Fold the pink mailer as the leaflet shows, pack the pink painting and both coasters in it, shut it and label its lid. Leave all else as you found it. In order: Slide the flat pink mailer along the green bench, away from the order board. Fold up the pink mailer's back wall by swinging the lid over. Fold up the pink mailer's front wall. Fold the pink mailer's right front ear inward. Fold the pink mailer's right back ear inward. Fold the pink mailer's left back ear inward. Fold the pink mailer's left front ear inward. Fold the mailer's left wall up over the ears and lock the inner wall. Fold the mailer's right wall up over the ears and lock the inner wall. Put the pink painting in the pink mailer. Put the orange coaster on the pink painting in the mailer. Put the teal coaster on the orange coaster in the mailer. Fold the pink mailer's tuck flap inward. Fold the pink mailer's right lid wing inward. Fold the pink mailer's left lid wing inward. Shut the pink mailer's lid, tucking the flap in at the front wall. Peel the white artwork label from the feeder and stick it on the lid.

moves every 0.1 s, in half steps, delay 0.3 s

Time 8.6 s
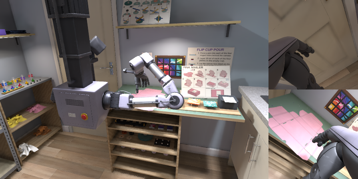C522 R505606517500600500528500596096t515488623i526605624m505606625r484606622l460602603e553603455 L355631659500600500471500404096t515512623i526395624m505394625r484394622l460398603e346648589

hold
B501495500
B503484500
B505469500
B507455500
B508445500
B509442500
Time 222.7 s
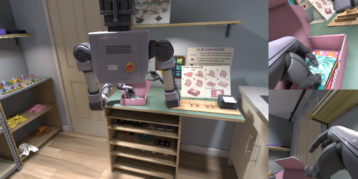C522 R525606590405521525495414551020t515522624i523571625m505543574r489540566l473538559e556619491 L488649576529595489421517442009t515470624i522437625m505456574r489459566l473463559e433622495

R518516496466506513500t500501500i500500501
R517516498466506513500t500502500i500499500
R518516501466506513500t500508499i499492499m500500498r500500498l500500498
R519518499465506515500t500499501i500499500m500500501r500500501l500500501
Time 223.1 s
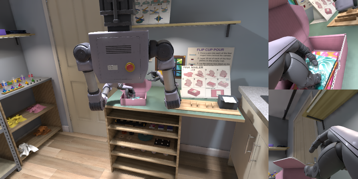C522 R527607590405519525500421562017t515524624i522569625m505543574r489540566l473538559e556620489 L488649576529595489421517442009t515470624i522437625m505456574r489459566l473463559e433622495

R519518499465506515500t500497501m500500501r500500501l500500501
R519520499467506514500
R518522501467506514500
R518524501466506516500i500501500
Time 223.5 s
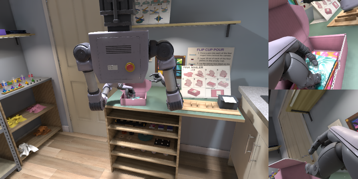C522 R531610590404515524510440580013t515526624i522567625m505543574r489540566l473538559e559620483 L488649576529595489421517442009t515470624i522437625m505456574r489459566l473463559e433622495

R518524501466506516500
R516528500465506515500
R513530500466504516500
R512530502466504516500
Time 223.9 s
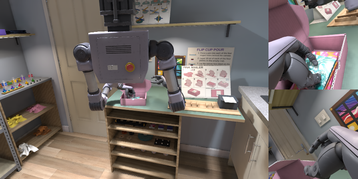C522 R535615590404510525519464591018t515523625i522569626m505543574r489540566l473538560e561620479 L488649576529595489421517442009t515470624i522437625m505456574r489459566l473463559e433622495

R512532502466504516500
R511534501469504515500
R507524499479504509500
hold
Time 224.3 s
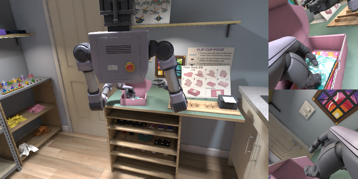C522 R538621590404505526525490596018t515523625i523570626m505543574r489540566l473538560e563619477 L488649576529595489421517442009t515470624i522437625m505456574r489459566l473463559e433622495

hold
R498500499
R496500500t500503500i500498500
R486500504t500506500i500495500
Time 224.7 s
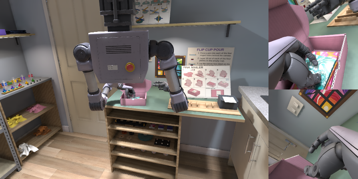C522 R539624591404503527527503596018t515523625i523570626m505543574r489540566l473538560e564619476 L488649576529595489421517442009t515470624i522437625m505456574r489459566l473463559e433622495

R477500508t500506500
R469502511t500506500i500495500 Lt495512501
R469502511t500505500i500495500
R469502511t500505500i500495500
R472502510t500505500i500495500
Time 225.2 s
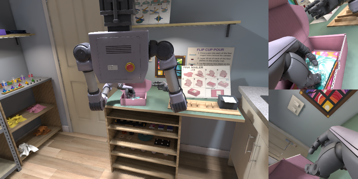C522 R537624592404503527527503596011t515528625i522566626m505543574r489540566l473538560e562619477 L488649576529595489421517442009t515470624i522437625m505456574r489459566l473463559e433622495

R483502507t500505500i500495500
Rt500505500i500495500
R498500499t500506500i500494500
Rt500506500i500494500
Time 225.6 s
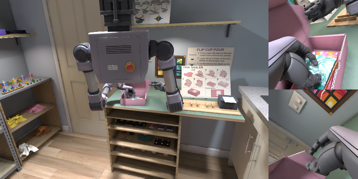C522 R530625594404503527527503596002t515534625i522560626m505543574r489540566l473538560e557621479 L488649576529595489421517442009t515470624i522437625m505456574r489459566l473463559e433622495

Rt500503499
R499502497500504500500t501514495i499487494m500500498r500500498l500500499
R496502491500516500500t503525488i498476486m500500497r500500497l500500497 Lt495511501
R495502484500530500500t505533483i498470481m500500497r500500497
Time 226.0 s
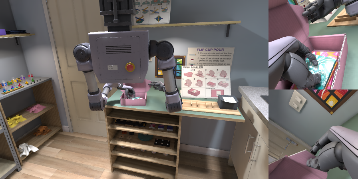C522 R530625595404503527527503596000t515539625i521555627m505543574r489540566l473538560e556621479 L488649576529595489421517442009t515471624i522437625m505456574r489459566l473463559e433622495

R494500481500536500500i498471482m500500497r500500497l500500497
R496500482501538498500i498469481m500500497r500500497l500500498 Lt494511502
R495500484501532498500t505530485m500500497r500500497l500500498 Lt494511502
R493500483500522500500m500500497r500500497l500500498
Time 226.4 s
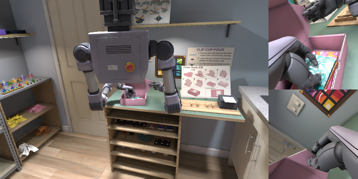C522 R529625593407503538538503593000t515542624i521553625m505543572r489540564l473538557e553621474 L488649576529595489421517442009t515470624i522437625m505456574r489459566l473463559e433622495

R493500483500512500500
R491500484m500500497r500501497l500501498
R487498486502498501500
R484498487502496501500m500500497l500501498 Lt495510502
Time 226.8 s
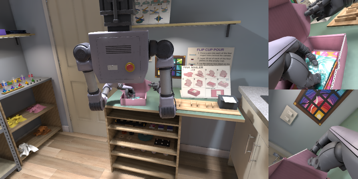C522 R529625591418504557557503582000t514542624i521553625m505543568r489540560l473538555e543622464 L488649576529595489421517442009t515470624i522437625m505456574r489459566l473463559e433622495

R483498489501494498500t507529485m500501498r500501499 Lt496510502
R482496490501494498500 Lt497509502
R488496493t508528486m500501499r500501499l500501499
Lt499506501
